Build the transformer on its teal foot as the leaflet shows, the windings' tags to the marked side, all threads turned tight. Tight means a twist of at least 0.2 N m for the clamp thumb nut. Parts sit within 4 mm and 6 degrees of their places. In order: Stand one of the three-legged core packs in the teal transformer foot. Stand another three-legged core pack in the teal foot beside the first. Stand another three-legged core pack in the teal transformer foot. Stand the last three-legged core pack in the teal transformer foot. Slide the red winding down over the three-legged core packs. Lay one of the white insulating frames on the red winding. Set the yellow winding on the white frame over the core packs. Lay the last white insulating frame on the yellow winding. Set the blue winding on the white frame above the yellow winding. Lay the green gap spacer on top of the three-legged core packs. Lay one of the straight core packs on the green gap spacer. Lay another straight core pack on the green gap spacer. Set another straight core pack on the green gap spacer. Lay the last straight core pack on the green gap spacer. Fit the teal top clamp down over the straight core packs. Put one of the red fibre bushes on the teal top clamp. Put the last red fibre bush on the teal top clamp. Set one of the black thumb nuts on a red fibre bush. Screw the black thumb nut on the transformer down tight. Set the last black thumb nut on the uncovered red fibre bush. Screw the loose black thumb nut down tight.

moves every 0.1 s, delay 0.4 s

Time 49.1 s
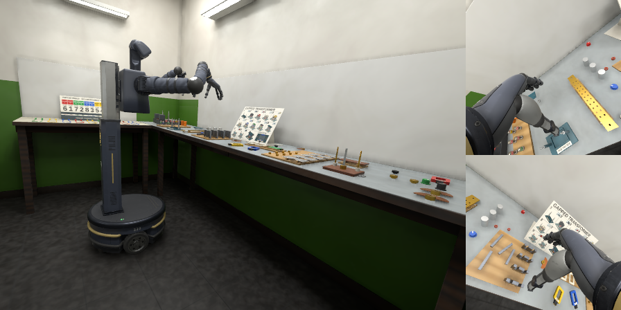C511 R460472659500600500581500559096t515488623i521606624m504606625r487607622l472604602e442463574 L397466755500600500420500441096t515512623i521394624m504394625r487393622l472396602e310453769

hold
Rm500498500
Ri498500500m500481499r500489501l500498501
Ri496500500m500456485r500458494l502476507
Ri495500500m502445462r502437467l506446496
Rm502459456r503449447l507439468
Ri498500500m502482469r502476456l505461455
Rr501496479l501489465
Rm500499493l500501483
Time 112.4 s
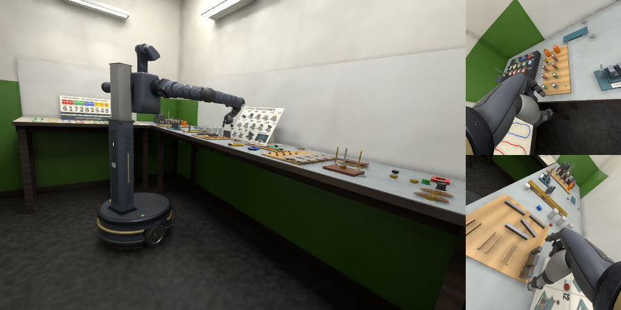C511 R492528672499600502438498578071t515488623i515605624m507544574r490540566l479539559e459473596 L305496793500600500458500409019t515477624i515429625m507456575r490460566l478461560e222465738

R500500500
Rt500509501i500496501
Rt500510501
Rt500509501i500495501
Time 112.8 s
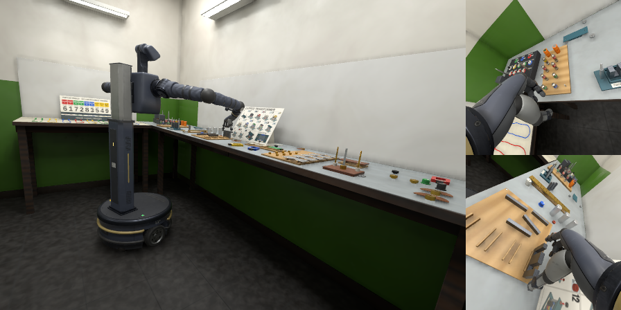C511 R492532672499600502438498579071t515488623i515605624m507544574r490540566l479539559e459474597 L305496793500600500458500409019t515477624i515429625m507456575r490460566l478461560e222465738

Rt500507500i500493500
Rt500502500
Ri500495500
Rt500505501i500497501
Rt500513501i500491502m500500498r500500498l500501499
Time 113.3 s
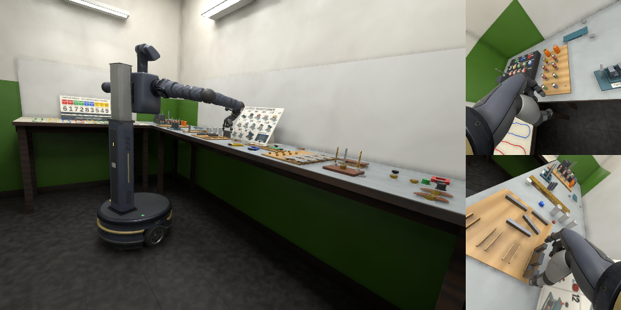C511 R492532672499600502438498579058t515498624i515598625m507544574r490540566l479539559e459474597 L305496793500600500458500409019t515477624i515429625m507456575r490460566l478461560e222465738

Rt500519501i500485502m500500497r500500497l501500497
Rt501520500i501483501m500500497l501501497
Ri501483501m500500497r500500497
Rm500500497r500500497l501500498
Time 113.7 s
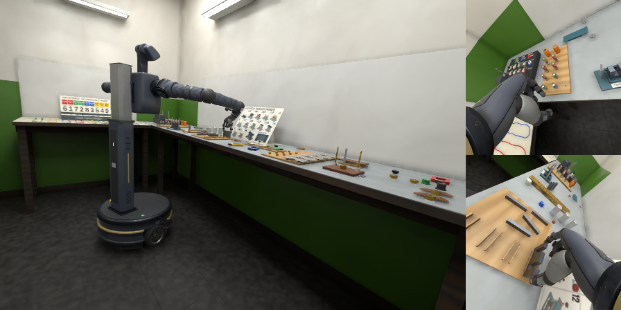C511 R492532672499600502438498579055t515500624i515595626m507544574r490540566l479539559e459474597 L305496793500600500458500409019t515477624i515429625m507456575r490460566l478461560e222465738

Rt501518500m500500497l500500498
Rm500500497r500500497l500500498
hold
R499499500m500500497r500501497l500501498
R499495500
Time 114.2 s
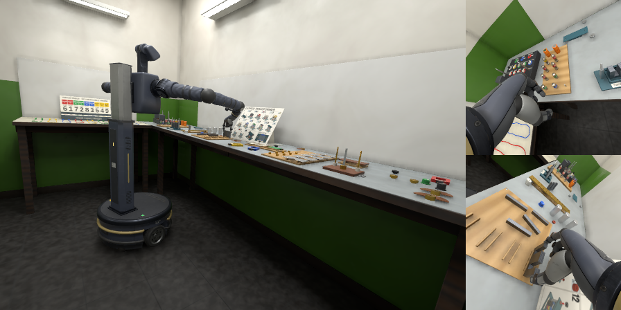C511 R492532672499600502438498579053t515501624i515594626m507544568r491540561l479539555e459474597 L305496793500600500458500409019t515477624i515429625m507456575r490460566l478461560e222465738

R500489500m500500497r499501498l500501498
R500478500
R499468500
R498454501m500501499r500501499l500501499
R495445503
